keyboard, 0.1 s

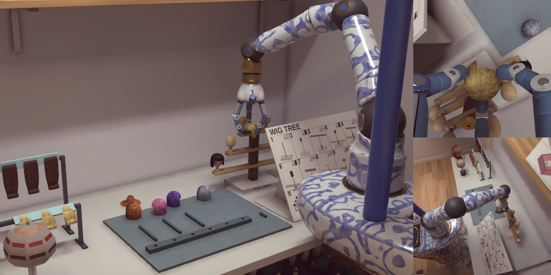R 145 500 1686, -1 100 -1, -86 0 52, 41, tips 0 -29 147, 25 14 147, -25 14 147. Base. Camera 747, 0 30 95, 100 -1 0

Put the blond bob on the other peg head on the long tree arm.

> d18 r2 w14 q4 x15
